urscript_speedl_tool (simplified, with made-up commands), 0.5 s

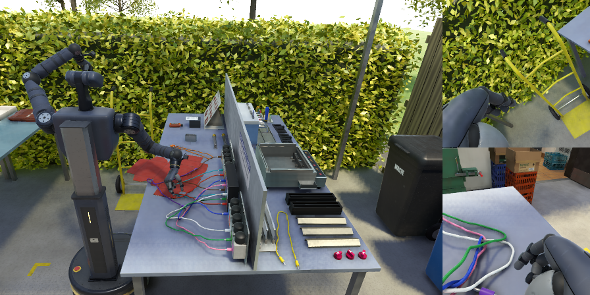R -215 990 1379, 40 86 -32, -63 0 -78, 33, tips 15 14 124, 15 79 125, 6 44 75, -10 40 66, -21 39 60. L -888 493 1975, 0 100 0, 6 0 -100, 96, tips 15 12 123, 21 -106 124, 4 -106 125, -13 -107 122, -28 -104 102. Base. Camera 1081, 2 45 89, 100 -4 0

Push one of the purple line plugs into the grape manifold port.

right: speedl(in_tool([0.002, -0.004, 0.046, 0.01, 0.12, 0.01]), a=5)
right: rq_move(218)
right: set_thumb([0.000, 0.008, -0.002])
right: set_index([0.000, -0.018, -0.002])
right: set_middle([0.000, 0.000, 0.000])
right: set_ring([0.000, 0.000, 0.000])
right: set_little([0.000, 0.000, 0.000])
left: speedl(in_tool([0.000, 0.000, 0.000, 0.00, 0.00, 0.00]), a=5)
left: rq_move(0)
left: set_thumb([0.000, 0.000, 0.000])
left: set_index([0.000, 0.000, 0.000])
left: set_middle([0.000, 0.000, 0.000])
left: set_ring([0.000, 0.000, 0.000])
left: set_little([0.000, 0.000, 0.000])
set_base([0.000, 0.000, 0.000])
